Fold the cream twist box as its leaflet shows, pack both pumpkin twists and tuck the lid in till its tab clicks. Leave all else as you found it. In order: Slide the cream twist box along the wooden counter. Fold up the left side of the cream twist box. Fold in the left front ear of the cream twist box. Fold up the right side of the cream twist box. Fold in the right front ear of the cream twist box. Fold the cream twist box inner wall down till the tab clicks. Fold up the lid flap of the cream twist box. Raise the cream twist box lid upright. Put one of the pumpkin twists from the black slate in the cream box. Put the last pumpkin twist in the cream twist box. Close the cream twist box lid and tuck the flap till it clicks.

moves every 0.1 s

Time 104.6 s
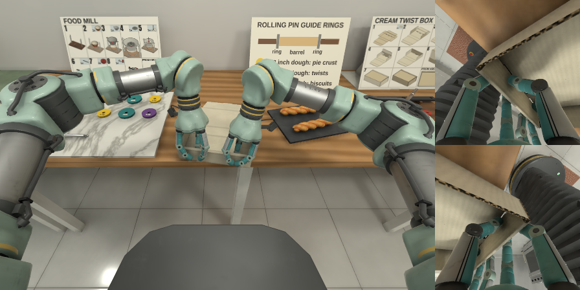C547 R513608332479595475490473404009t500483650i506505646m489505647e587560310 L484608339506596472520526595016t500509645i517488649m485489649e419548314 E500546

R507501516496489500500 L505501504495490500500t500489494
R506501515496490500500 L505501503495490500500
R505501514496491500500 L505501503496491500500
R504501511497492500500 L504501502497492500500
R503501507497494500500 L503501501497494500500
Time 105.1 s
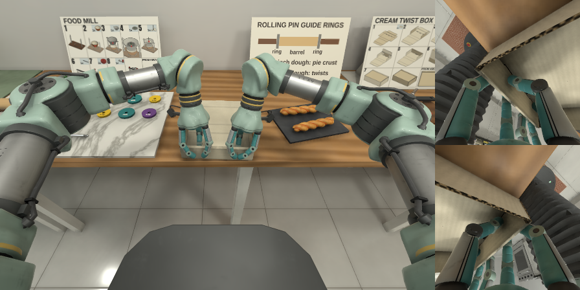C547 R516608339483593468502468405009t500483650i506506646m489506647e583556312 L486608341510594468508531595016t500509645i517488649m485489649e422550315 E500546

R502501503
hold
R500501499
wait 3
Rt500504498i497496498m501498499
Rt500499500i499500500m501500500
Rt500498500i501501500m499501500
Rt500497500i503501500m497501500
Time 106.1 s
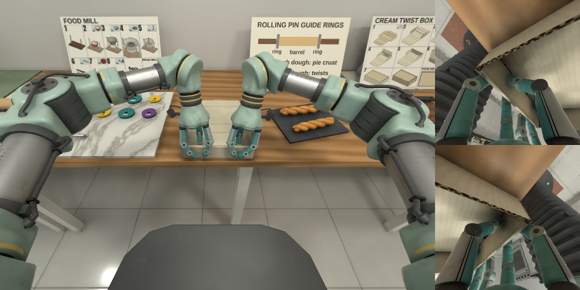C547 R516608340483593466504467406011t500482650i506507646m489507647e581555312 L486608342511594467506532594016t500509645i517488649m485488649e423550315 E500546

Rt500496500i504501500m496501500
Rt500494499i509503500m492503500
Rt500490498i519508500m486508500
Ri516507500
Rt500495498i511504501m493504500
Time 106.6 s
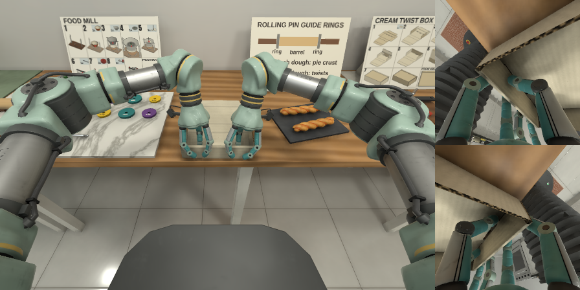C547 R516608340483593466504467406037t500472648i521513646m477513647e581555312 L486608342511594467506532594016t500509645i517488649m485488649e423550315 E500546

Rt500499499
Rt500501499i501500500
hold
R500500496503500500500
R500499495510500500500
R500496493517500500500
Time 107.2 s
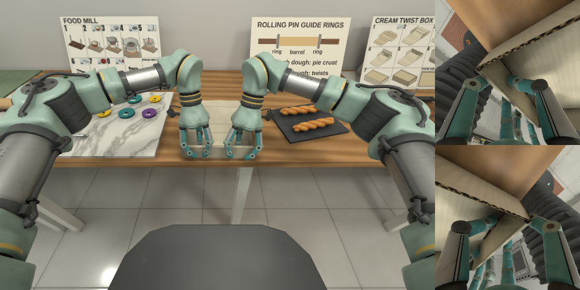C548 R516608339483594469504469405041t500471647i525514646m475514647e582555312 L486608342511594467506532594016t500509645i517488649m485488649e423550315 E500546

R499490492521500500500
R499479492522500500500
R499465493521500500500
R499463495518503501500
R498472498515509503500
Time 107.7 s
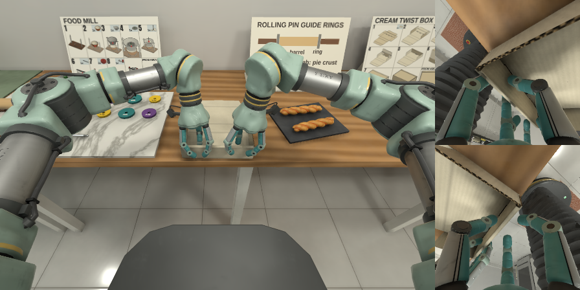C547 R516599338484599497504497400041t500471647i525514646m475514647e589550309 L486608342511594467506532594016t500509645i517488649m485488649e423550315 E500546

R498487500512515505500
R497496503510519506500
R497499503509521507500
R496499503509521507500
R496500502510521507500
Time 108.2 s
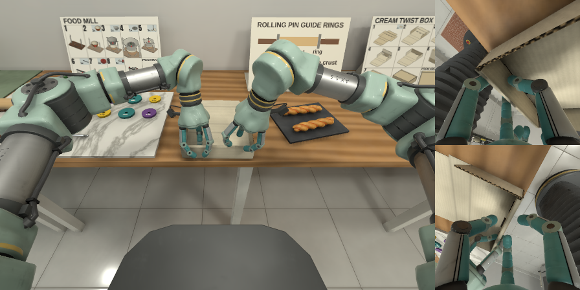C547 R515596340478596516479511403041t500471647i525514646m475514647e594552307 L486608342511594467506532594016t500509645i517488649m485488649e423550315 E500546

R496500503510520507500
R496500503510521506500
R496500503510521506500
R496499502508517505500
R497499500505511504500
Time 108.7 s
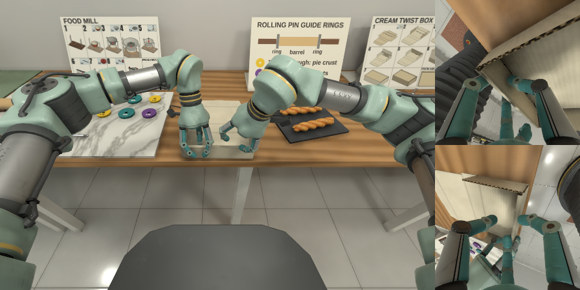C547 R514595343477591535452521415041t500471647i525514646m475514647e594556307 L486608342511594467506532594016t500509645i517488649m485488649e423550315 E500546

R498500499
hold
hold
hold
R499501499t500504500i497498500m504498500
R499502499t500505500i496498500m505497500
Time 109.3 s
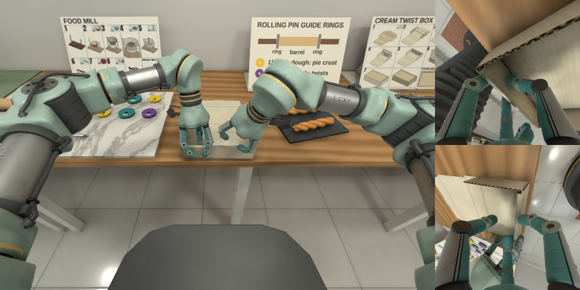C547 R513595343477590538448521417040t500472647i525514646m476514647e594556307 L486608342511594467506532594016t500509645i517488649m485488649e423550315 E500546

R498503499t500505500m505497500
R498503499501500499500t500505500i496498500m505497500
R497503499t500505500i496498500m505497500
Rt500505500i496498500m505497500
R497502499t500505500i496498500m505497500
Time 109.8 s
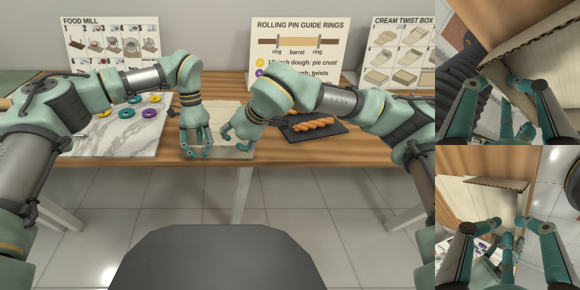C547 R513596343478590538448522417024t500480647i519511646m483510647e594557307 L486608342511594467506532594016t500509645i517488649m485488649e423550315 E500546

R498502499t500505500i496498500m505497499
R497503499t500505500i496498500m505497499
Rt500505500i496497500m505497500
R497503499t500505500i496497500m504498500
R498503499t500505500i496497500m504498500
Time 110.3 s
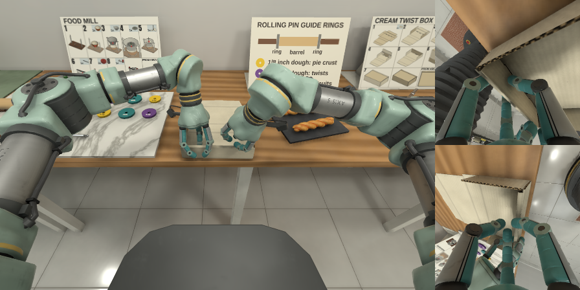C547 R512597344478590538448522417010t500488647i513508647m490506647e593557308 L486608342511594467506532594016t500509645i517488649m485488649e423550315 E500546

R498507499t500505500i496498500m505497500
R499511499t500505500i496498500
R499515498t500505500i496498500m505497500
R499517498i497498501
R500519498i498499501
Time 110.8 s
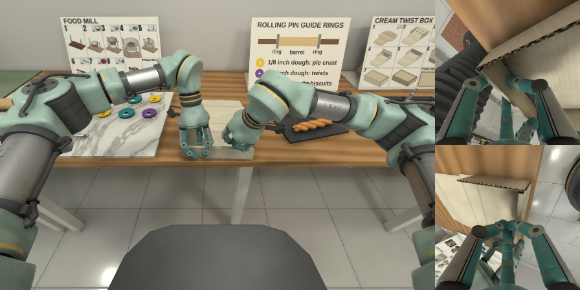C547 R512600344478589539448523418000t500492648i505503645m493504648e593559308 L486608342511594468506532595017t500509645i517488649m485488649e423550315 E500546

R500520498i498499501m504498498
R500520498t500510495i496498498m512494493
Rt500520489i488493491m523488484
Rt500528482i480489482m533484473
R499516499t500530479i477487478m536483469
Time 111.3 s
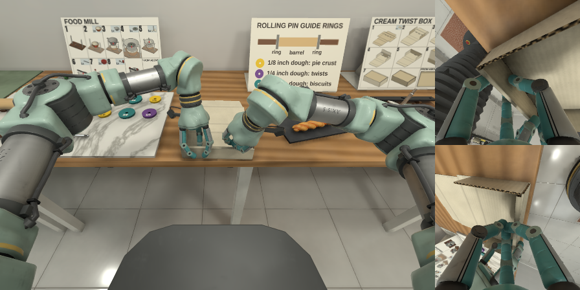C547 R512602344478589539448523418000t500491648i501500643m492501648e593561308 L486609342511594468506532595017t500510646i517489649m485489649e423551316 E500546

Rt500530480i477487479
Ri478487479m535484470
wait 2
Lt500494497i499503499m501503499
Lt500501500i499500500m500501500
Ri479486480 Lt500501500i501499500m499499500
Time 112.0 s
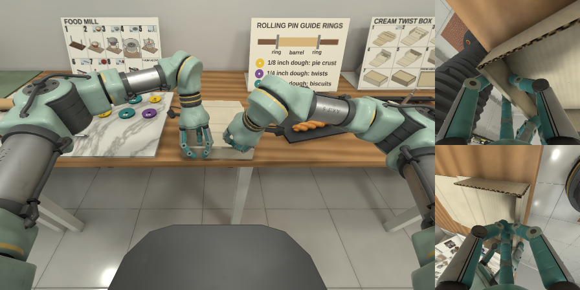C547 R512602345478589539448523418000t500492648i500501642m492500648e593561308 L486608342511594467506532594019t500512647i517489649m485489649e423551316 E500546

Lt500502500i503499500m497498500
Lt500503500i504498500m496498500
Lt500508499i506497499m494497499
Lt500518499i510495498m489496498
Lt500515500i506497498m491497498
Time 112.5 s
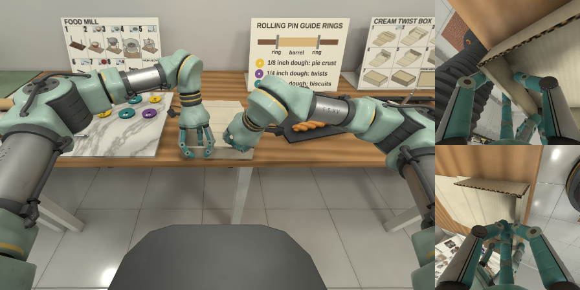C547 R512602345478589539448523418000t500492648i500501642m492500648e593561308 L486608343511594467506532594039t500526646i525485648m477485648e423550316 E500546

Lt500509501
Lt500502500i500500499m498500499
L499502498503499500500
L499503497509499498500
L499503496515498497500
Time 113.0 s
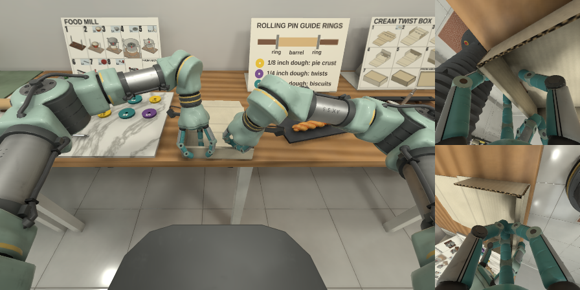C547 R512602345478589539448523418000t500493648i499501642m492500648e593561308 L486608342512595472505528596045t500530646i526485647m474485646e422551316 E500546

L499503494519498496500
R497509498 L499503494520497496500
R498498497 L499503494520497496500
R498487496 L499503495516498497500
R499477496t500528481 L499502496510499498500
